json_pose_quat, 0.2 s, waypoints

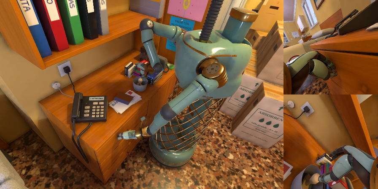R 307 -173 320, 7 -39 -92, 48 -79 37, 60, tips 13 3 105, 18 75 106, 4 76 105. L 444 132 88, 41 -41 -82, -90 -32 -29, 4, tips 13 -30 105, 18 -46 104, 4 -49 106. Camera 458 605 874, -17 -71 -68, -98 16 7
{"right": {"position": [0.307, -0.173, 0.320], "rotation": [0.199, 0.947, 0.252, -0.018], "gripper": 0.060, "thumb": [0.013, 0.003, 0.105], "index": [0.018, 0.075, 0.106], "middle": [0.004, 0.076, 0.105]}, "left": {"position": [0.444, 0.132, 0.088], "rotation": [0.041, 0.756, -0.581, 0.299], "gripper": 0.004, "thumb": [0.013, -0.030, 0.105], "index": [0.018, -0.046, 0.104], "middle": [0.004, -0.049, 0.106]}}

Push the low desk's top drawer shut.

{"left": {"position": [0.446, 0.129, 0.088], "rotation": [0.041, 0.755, -0.581, 0.301], "gripper": 0.010, "thumb": [0.013, -0.031, 0.105], "index": [0.020, -0.058, 0.107], "middle": [0.004, -0.048, 0.106]}}
